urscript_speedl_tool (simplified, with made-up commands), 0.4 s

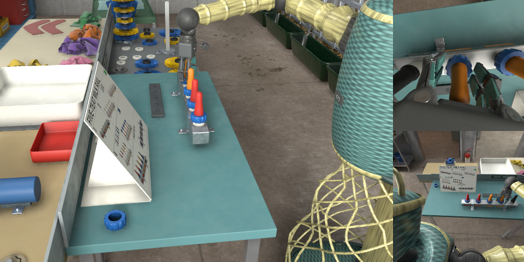R -27 608 1521, 0 100 0, -27 0 -96, 64. Base. Camera 717, 1 50 87, 100 -2 0

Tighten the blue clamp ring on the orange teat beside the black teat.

speedl(in_tool([0.002, 0.001, -0.001, -0.01, 0.00, 0.66]), a=5)
rq_move(149)
set_base([0.000, 0.000, 0.000])
